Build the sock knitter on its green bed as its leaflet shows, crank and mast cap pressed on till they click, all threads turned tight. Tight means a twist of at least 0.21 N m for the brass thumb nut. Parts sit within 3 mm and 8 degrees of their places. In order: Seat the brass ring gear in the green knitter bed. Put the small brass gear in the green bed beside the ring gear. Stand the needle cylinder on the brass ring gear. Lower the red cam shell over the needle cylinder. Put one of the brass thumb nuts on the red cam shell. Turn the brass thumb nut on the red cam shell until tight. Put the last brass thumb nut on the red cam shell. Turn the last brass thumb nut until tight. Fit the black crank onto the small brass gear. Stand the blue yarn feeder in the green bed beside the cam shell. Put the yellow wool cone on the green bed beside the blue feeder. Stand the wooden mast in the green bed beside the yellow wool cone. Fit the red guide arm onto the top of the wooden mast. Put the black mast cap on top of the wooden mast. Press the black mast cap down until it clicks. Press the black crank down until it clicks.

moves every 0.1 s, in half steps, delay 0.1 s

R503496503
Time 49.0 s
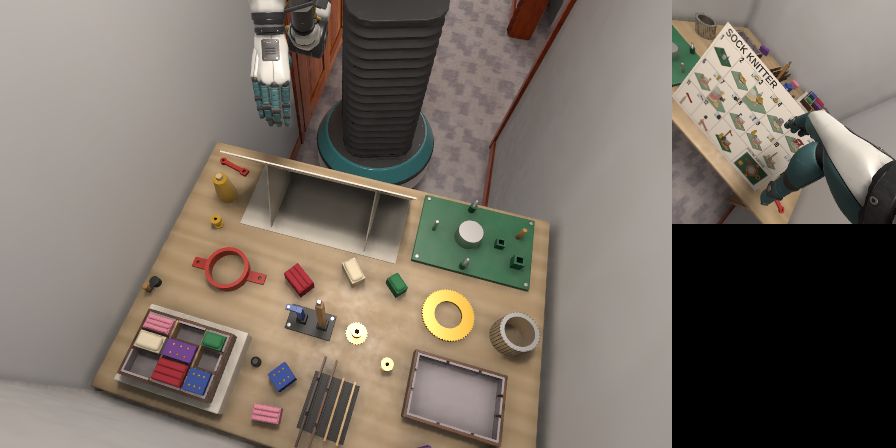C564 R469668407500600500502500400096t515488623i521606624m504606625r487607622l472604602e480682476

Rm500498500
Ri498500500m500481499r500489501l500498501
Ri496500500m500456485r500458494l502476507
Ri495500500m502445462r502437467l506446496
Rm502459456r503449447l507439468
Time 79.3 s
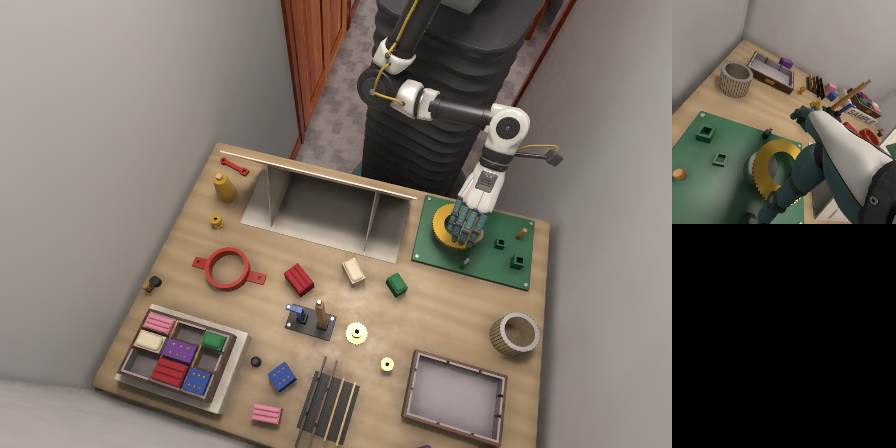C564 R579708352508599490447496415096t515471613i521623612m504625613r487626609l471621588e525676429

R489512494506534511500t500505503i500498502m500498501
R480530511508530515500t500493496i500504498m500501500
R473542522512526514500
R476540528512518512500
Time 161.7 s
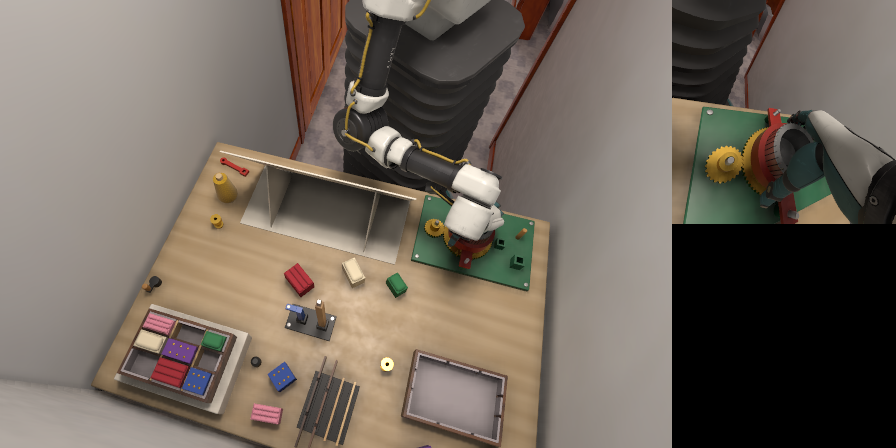C564 R577723355500600498577501564096t515482620i521617618m504617619r487614618l473605602e511677398

Ri500498502m500497502l500504497
Rl499504497
Rt500501499i500499501l499504497
hold
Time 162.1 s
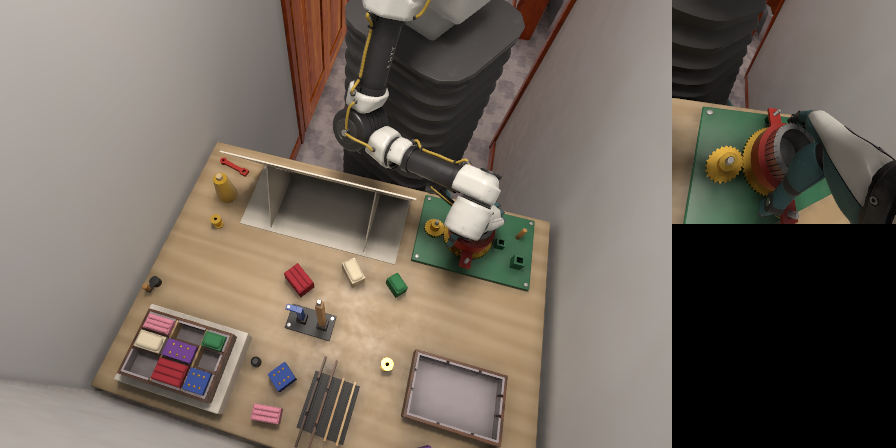C564 R577723355500600498577501564096t515478618i521616619m504615620r487616616l472610598e511677398

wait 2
R502484499
R502468499
R502460499
R501464502
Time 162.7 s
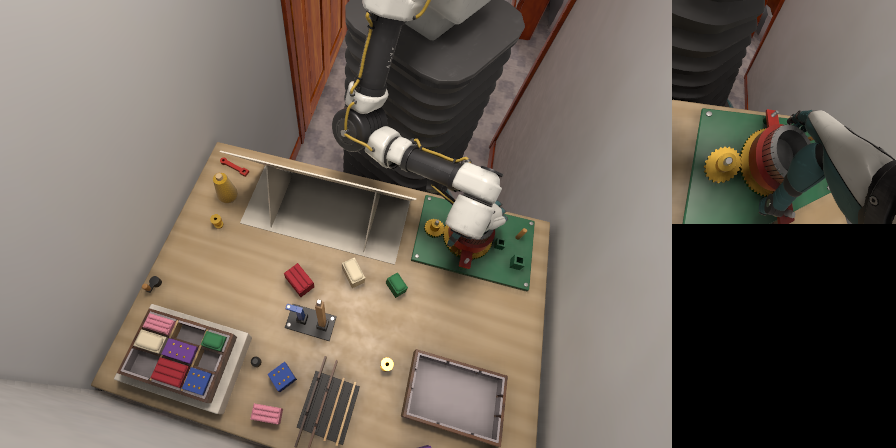C564 R578720355500600498577501564096t515479618i521615619m504615620r487616616l472613596e510677397

R501478502
R501490502
hold
hold
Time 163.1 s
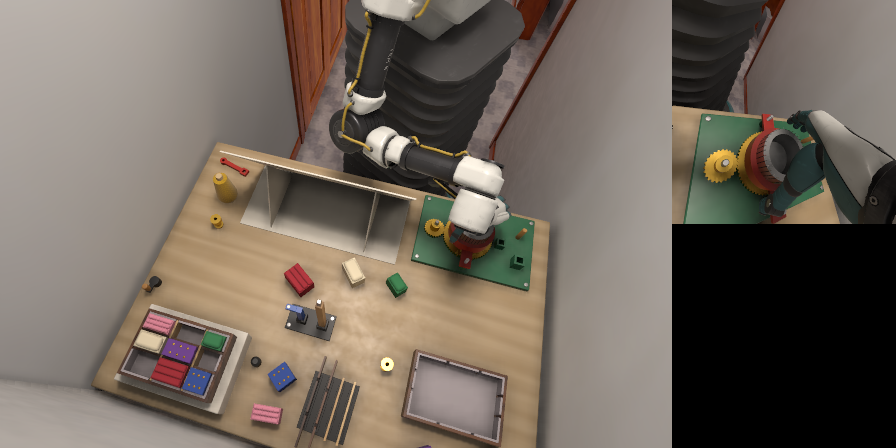C564 R577715355500600498577501564096t515479618i521615619m504615620r487616616l472613596e509676396

hold
Rt500500501i501499501r500498500
Rt500503503i502496503m501497502r500477504l501492505
Rt500507504i502493504m502494503r501440490l503462511
Rt500508504i502492504m502492504r502433465l506433492
Rm501494504r503449450l506438462
